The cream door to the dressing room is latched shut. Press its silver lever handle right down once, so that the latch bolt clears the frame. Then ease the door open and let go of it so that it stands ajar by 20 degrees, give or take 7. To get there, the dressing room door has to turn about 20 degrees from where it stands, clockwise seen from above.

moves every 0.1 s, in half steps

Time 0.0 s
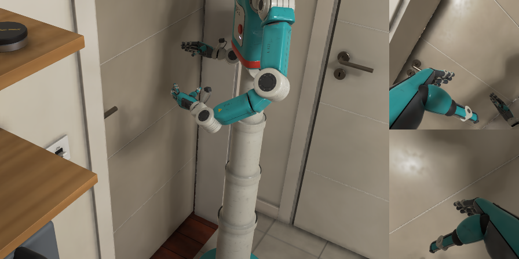C535 R503697664412498453454487588063t510492581i514569582m503570583r492570580l481569568e570664683 L503691585511495599599502489064t510508581i514431582m503430583r492430580l481431568e559664546

R502500502 L502500502
E499490
E498465
E496431
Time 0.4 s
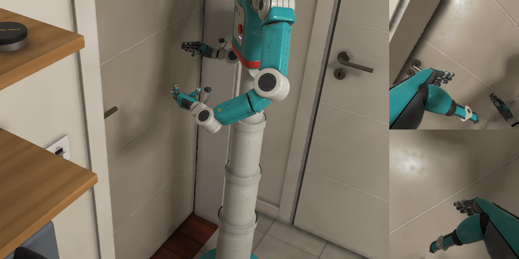C535 R503697665412498453454487588063t510492581i514569582m503570583r492570580l481569568e570664683 L503691585511495599599502489064t510508581i514431582m503430583r492430580l481431568e559665547

E494402
E493387
E493390
E494412
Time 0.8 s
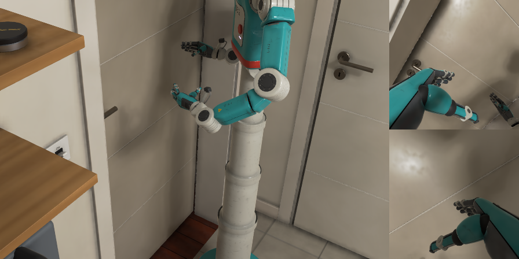C535 R503697665412498453454487588063t510492581i514569582m503570583r492570580l481569568e570664683 L503691585511495599599502489064t510508581i514431582m503430583r492430580l481431568e559665547

E496446
hold
hold
hold
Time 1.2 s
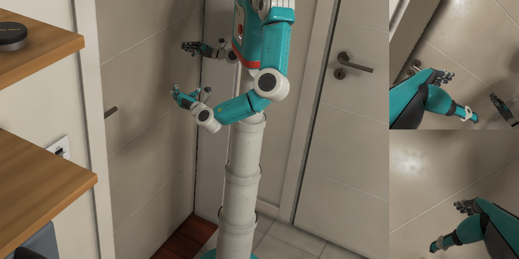C535 R503697665412498453454487588063t510492581i514569582m503570583r492570580l481569568e570664683 L503691585511495599599502489064t510508581i514431582m503430583r492430580l481431568e559665547

hold
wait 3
R502502502 L502502502
R502508502e502510498 L502508502e500508498
R502516500e503520495 L502516502e499514494
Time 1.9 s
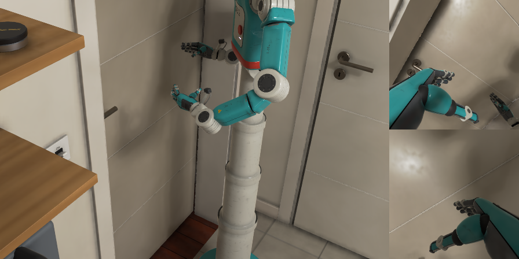C535 R503698665412498453454487588063t510492581i514569582m503570583r492570580l481569568e570664683 L503692585511495599599502489064t510508581i514431582m503430583r492430580l481431568e559665547

R502524500e505526495 L502522500e499522494
R502530502e504530497 L502528500e497528496
R502536502e502536498 L502536500e497534496
R502542502e501542496 L502542502e498540498
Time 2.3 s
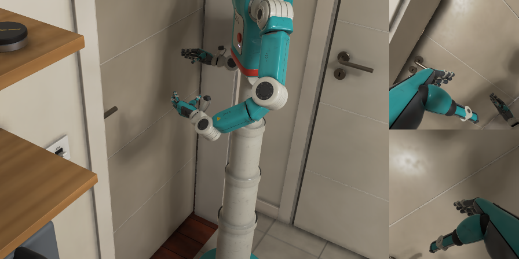C535 R503705665412498453454487588063t510492581i514569582m503570583r492570580l481569568e571671682 L503699585511495599599502489064t510508581i514431582m503430583r492430580l481431568e558671546

R502548502e499546494 L502548502e496544501
R502554502e497548492 L502554502e494546503
R502550502e497548494 L502550502e494544501
R502544502e502544498 L502542502e498542498
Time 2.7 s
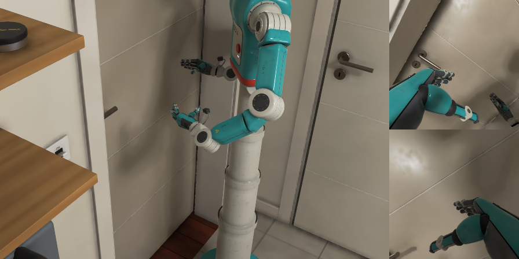C535 R503715665412498453454487588063t510492581i514569582m503570583r492570580l481569568e571681680 L503709585511495599599502489064t510508581i514431582m503430583r492430580l481431568e557680546

R502542500e502542498 L502542502e500542498
R502542500e500544498 L502544502e500542498
R502544502e500544500 L502542502e500542498
R502544502e502544500 L502542502e500542498
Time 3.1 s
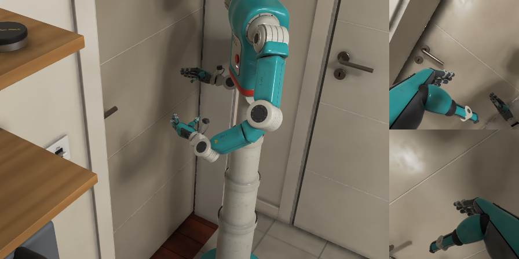C535 R503725665412498453454487588063t510492581i514569582m503570583r492570580l481569568e571690680 L503719585511495599599502489064t510508581i514431582m503430583r492430580l481431568e557689546

R502544502e502544498 L502544500e500544498
R502542502e502542500 L502542500e500542498
R504542501e500542498 L502542502e500542498
R504542501e500542498 L502542502e500542498
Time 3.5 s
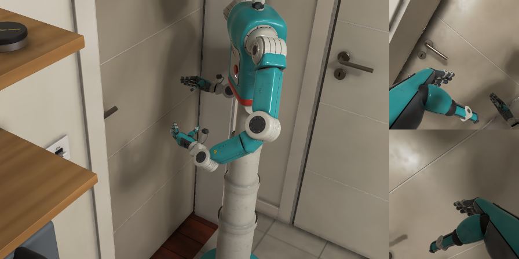C535 R503734665412498453454487588063t510492581i514569582m503570583r492570580l481569568e571699680 L503728585511495599599502489064t510508581i514431582m503430583r492430580l481431568e557698545

R502542502e502542498 L502542502e500542498
R502544502e500544498 L502542502e498542498
R502544500e500542498 L502542502e498542498
R502542500e500542498 L502542502e500542498
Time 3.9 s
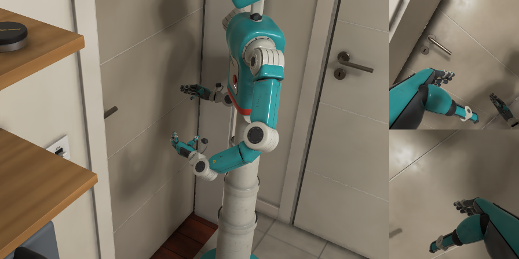C535 R503743664412498453454487588063t510492581i514569582m503570583r492570580l481569568e571708679 L503737585511495599599502489064t510508581i514431582m503430583r492430580l481431568e557707545

R502540502e502542500 L502540502e500542498
R502540502e502542500 L502540500e499542496
R502544502e500544498 L502544500e498544498
R500544502e500544498 L502544502e498544498
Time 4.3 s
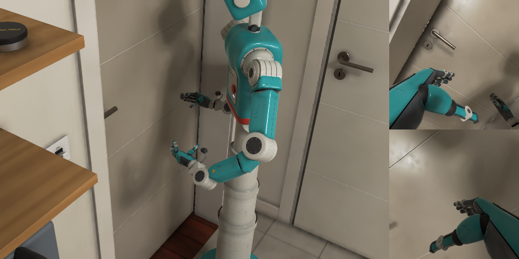C535 R503752664412498453454487588063t510492581i514569582m503570583r492570580l481569568e571717679 L503746585511495599599502489064t510508581i514431582m503430583r492430580l481431568e557716545

R500546502e498544498 L502544502e498544498
R502544502e500542500 L502542502e500542498
R502540502e502540500 L502542502e500542498
R502542500e500542498 L502542502e498542498
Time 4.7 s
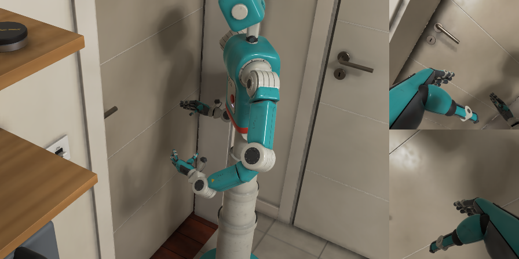C535 R503760665412498453454487588063t510492581i514569582m503570583r492570580l481569568e571726679 L503754585511495599599502489064t510508581i514431582m503430583r492430580l481431568e556724544

R502542500e500542498 L502542500e498542498
R502542502e500542498 L502542500e498542498
R502540502e500540500 L502540502e499540496
R502542502e500542500 L502540502e499542496
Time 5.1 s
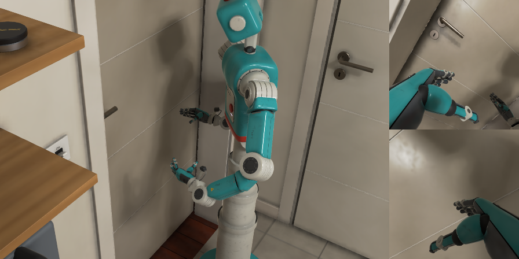C535 R503770665412498453454487588063t510492581i514569582m503570583r492570580l481569568e571734679 L503764585511495599599502489064t510508581i514431582m503430583r492430580l481431568e556733544

R502544500e500544498 L500544502e498544498
R502544500e500544498 L500544502e498544498
R500544502e498544498 L502544502e498542498
R500544502e498542498 L502542500e498542498
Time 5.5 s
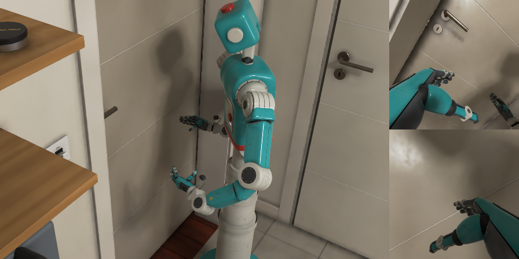C535 R503779665412498453454487588063t510492581i514569582m503570583r492570580l481569568e571743678 L503773585511495599599502489064t510508581i514431582m503430583r492430580l481431568e556742543

R502542502e500542498 L502542500e498542498
R502542502e500542498 L500542502e497542496
R502542502e500542498 L500542502e497542496
R500542500e500542498 L502540502e499542496
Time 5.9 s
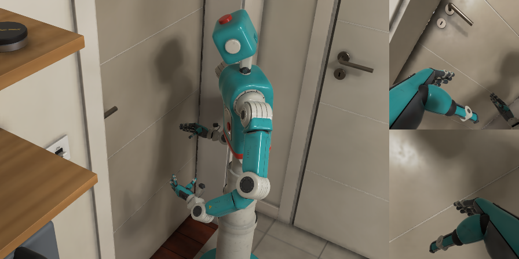C535 R503788665412498453454487588063t510492581i514569582m503570583r492570580l481569568e571752678 L503782585511495599599502489064t510508581i514431582m503430583r492430580l481431568e555751543

R500540500e500540498 L502538502e499540496
R502536502e502538500 L502536502e499538494
R502530502e504534501 L502530500e501534492
R502522500e504526499 L502522500e501526492
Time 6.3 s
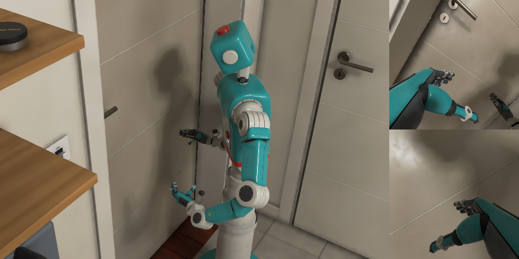C535 R503795665412498453454487588063t510492581i514569582m503570583r492570580l481569568e571760678 L503789585511495599599502489064t510508581i514431582m503430583r492430580l481431568e556759541

R500516500e502518498 L502514502e499516496
L502508502
hold
R502502502
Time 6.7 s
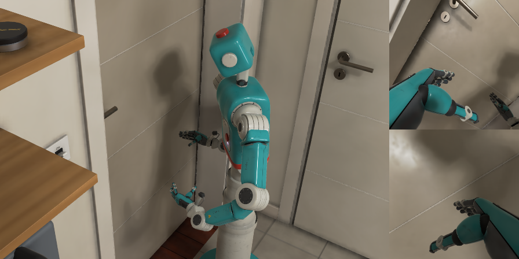C535 R503797664412498453454487588063t510492581i514569582m503570583r492570580l481569568e571762678 L503791585511495599599502489064t510508581i514431582m503430583r492430580l481431568e556761541

hold
hold
hold
R498498500502500500500t500505501i500495501m500495500r500495500l500496502 L501488504t500490501i500510501m500511500r500511500l500508504
R496494501506500499500 L499474506t500493502i500504501m500502500r500506500l500504502
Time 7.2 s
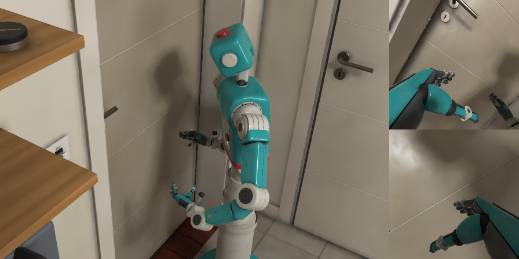C535 R503797664412498453454487588063t510493581i514569582m503570583r492570580l481568568e571762678 L503790585511495599599502489064t510507581i514431582m503431583r492430580l481432568e556760540

R490490501512502498500t500506500i500494500m500495500r500495500 L498450510t501476501i500512502m500507500r500506500l500505502
R486486502516502496500t500504500i500496500m500495500r500495500 L496428517t500498500i500503500m500505500r500505500l500504502
R482482501519504495500t500504500i500496500m500495500r500495500l500495502 L495408523i500501499m500505500l500503501
R480480501521504495500t500505500i500496500m500495500r500495500l500488503 L492396526t499507499m500503500r500503500
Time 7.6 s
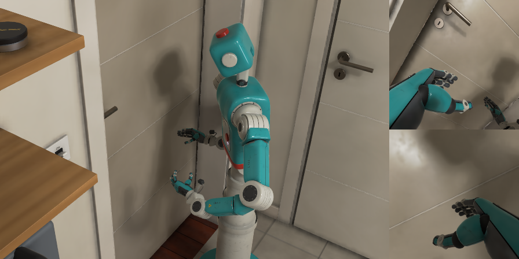C535 R500794665411506455455479587051t510500582i514561583m503562583r492562580l481564570e572761677 L502776588511496599599502489045t510495583i514441584m503440583r492441580l482441572e558753535

R480480499523504495500t500505500i500496500m500495500r500495500 L490392528t500502499i500501499
R480480501525504494500t500504500i500496500m500495500r500495500 L487392532498500502500
R478482501525504494500t500505500i500496500m500495500r500495500l500496500 L483402537487500506500t500499499
R480482501523502495500i500496500m500495500r500495500l500497500e501502494 L480416539475498512500t501485499i500509500m500505499
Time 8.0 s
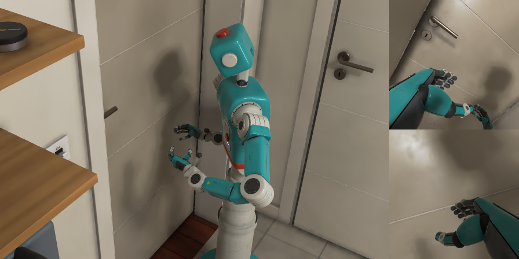C535 R495791665410518459456466583040t510506582i514556583m503555583r492555580l481552572e574761675 L499755594511500599599503489046t510497582i514442583m503442583r492442580l482441572e556744530

R484484500519502495500t500504500i500496500m500495500r500495500l500497500e498502500 L479434535474498514500t500499500i500501500m500501500
R486488502516502496500t500504500i500495500m500495500r500495500l500496500e498502500 L482450529476498514500i500498500m500499500
R488490502514502496500t500504500i500495500m500495500r500495500e499504496 L483458525477498511500
R490490501514502496500t500504500i500494500m500495500r500495500l501496500e499504494 L481458525479498511500
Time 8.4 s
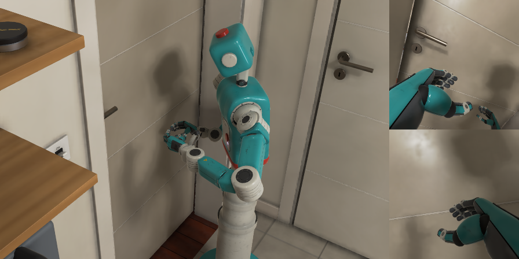C535 R492788665411526463455457579029t510511582i514550583m503549583r492549580l481548572e574762675 L494744601509518598599510489043t510495582i514443583m503442583r492442580l482441572e547735528

R490490501516504498500t500505500i500494500m500495500r500495500l501495500e497504496 L479460523480498513500
R488490502516502498500t500505500i500494500m500495500r500495500l500495500e496504499 L479464523480498513500
R486488502518502495500t500505500i500494500m500495500r500495500l500494500e496504501 L476462526475498512500
R486486502519504495500t500505500i500494500m500495500r500495500l500494500e496506499 L470458531470498515500
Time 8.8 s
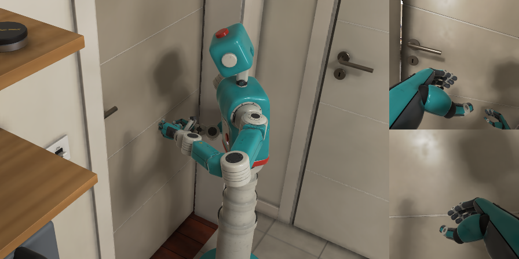C535 R489786665411532468455450574017t510516582i514543583m503543583r492543580l482542573e573762674 L489736605506533594598517488044t510496582i514442583m503442583r492442580l482441572e538721530

R484484502521504495500t500505500i500494500m500495500r500495500l500494500e494506499 L464458530464496517500
R484486502523504495500t500505500i500493500m500495500r500495500l500494499e492506499 L460460530464496519500e462410544
R484486502525504494500t500505500i500493500m500495500r500495500e490508499 L458462529464496519500e469422549
R484486502525504494500t500505500m500495500r500495500e490508499 L459466526464496517500e474428554
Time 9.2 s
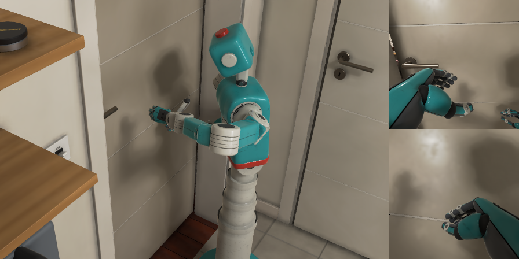C535 R485783665412541477455440566004t510522582i514535583m503537583r492537581l482534572e572764674 L481729611498556583595526485044t510496582i514442583m503442583r492442580l482441572e530702539

R484486502523502495500t500506500i500497499m500495500r500496500l500499500e488508502 L459472524464496517500
R484486502523502495500t500506500e486508504 L459476522466498517500
R484486502523504495500t500507498i500496499m500498499e486510502 L456478519466498517500
R486486500523504495500t502521490i499488495m500494497 L456480515466496517500
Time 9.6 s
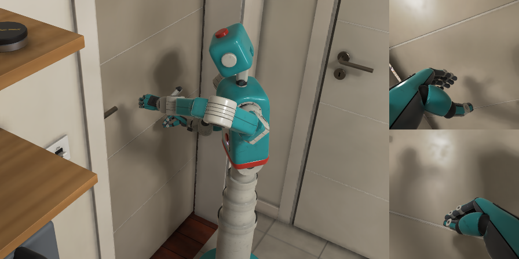C535 R482781666413547485454432557000t510526583i514533583m503532583r492533581l482533572e570765675 L473725615489572569592533480044t510496582i514442583m503442583r492442580l482441572e526688552

R486488500525504494500t503525486i498485493m501493496 L457484512466496517500
R488488502525504494500t502512494i499492496m501496498e487510496 L459486510466498519500
R488488502523504495500t502500500i500499500m501499500e483508507 L460490506466498519500
R488488500523504495500t502499500i501500500m501500500 L462492502466496517500
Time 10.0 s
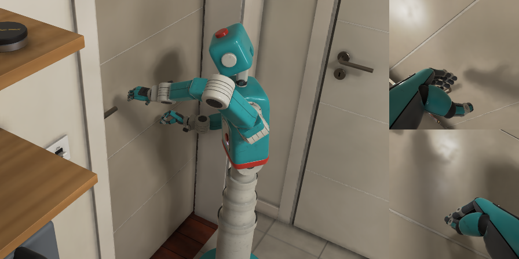C535 R478779667415553498452425545000t508530581i513530582m502532583r492533580l482533572e567767674 L462722617476585546587540472044t510496582i514442583m503442583r492442580l482441572e525681566

R488488500525504494500t501502499m500499499 L464492499466496517500
R488490502525502494500 L463492495464496517500
R490492501521502495500t501503499 L471494494470498517500
R494492501516502496500 L481496495477498511500
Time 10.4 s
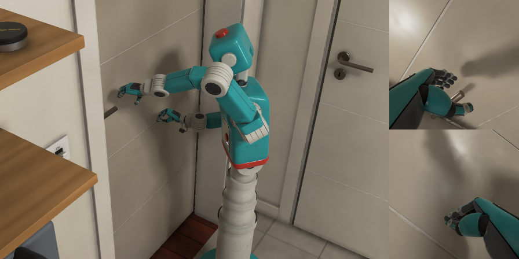C535 R475777668418556509449420533000t508529581i515531582m502532583r492533580l482533572e564768675 L454721616465590525583542464044t510496582i514442583m503442583r492442580l482441572e525679578

R498494498512502496500 L489498492485498508500
R498494498510502499500 L491498493487498508500
R498496498508502499500 L491500493487500508500
R496496501510502497500 L489498492485500508500
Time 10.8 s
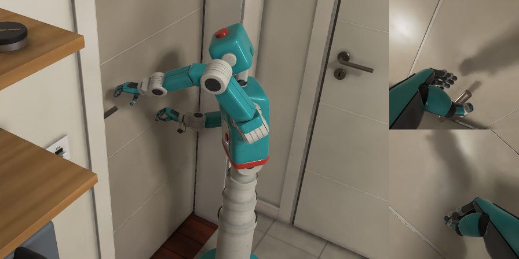C535 R475776668419557514448419528000t508529581i515531582m502532583r492533580l482533572e563769676 L451721615460590516581543461044t510496582i514442583m503442583r492442580l482441572e525679582

R494494501516502496500t501502499e486504504 L484498486477498511500e486510500
R492490499519502495500 L481498483471496512500e487518496
R489490496516502496500 L483494480468496513500e489520494
R489486494512502498500t501503499 L487490482470498513500e488508490
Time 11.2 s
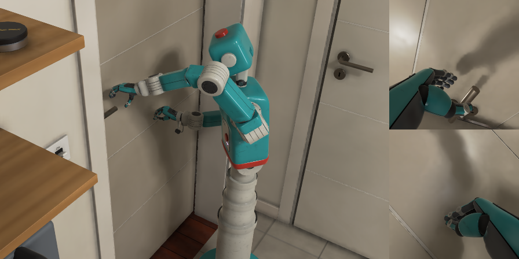C535 R473775668421558522446418520000t508529581i515531582m502532583r492533580l482533572e560770677 L447721613452588503578544456044t510496582i514442583m503442583r492442580l482441572e522680581

R491490493 L496498486483500507500e488508490
R493494493 L499500490492500503500e493506493
L501500496496500503500e495504497
R500498498 Le496504501
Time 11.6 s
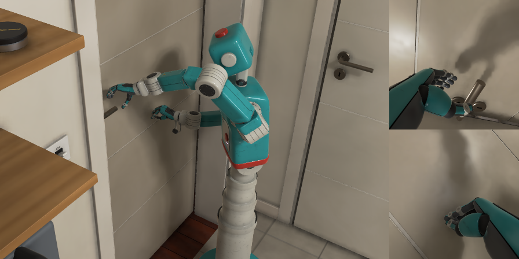C535 R470773667422557524445418517000t508529581i515531582m502532583r492533580l482533572e557771677 L445720610448585492577542452044t510496582i514442583m503442583r492442580l482441572e521681579

hold
hold
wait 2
R504498499 L506500497
R506498497t500503499 L507500495
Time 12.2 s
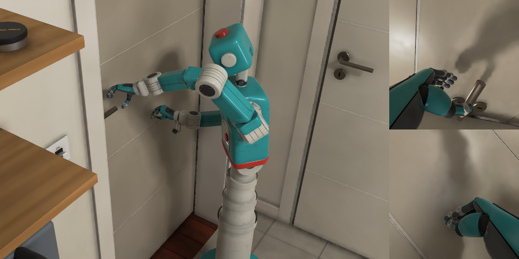C535 R470773667422557524445418517000t508529581i515531582m502532583r492533580l482533572e557771677 L445720610448585492577542452044t510496582i514442583m503442583r492442580l482441572e521681579

hold
hold
R502498500
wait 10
Ri501500500
hold
Rt500502499
hold
Ri499500500
hold
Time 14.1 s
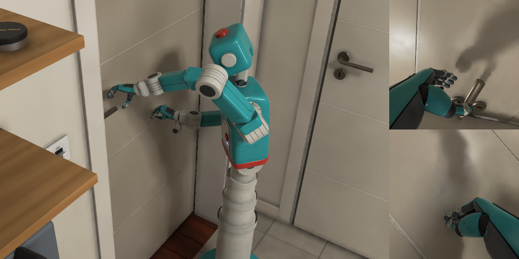C535 R470773667422557524445418517000t508530581i515531582m502532583r492533580l482533572e557771677 L445720610448585492577542451044t510496582i514442583m503442583r492442580l482441572e521681578

Ri499499500 L502504500
Rt500503499 L496512499
Rm501498499 L488524498e474526486
L477538495e460542476
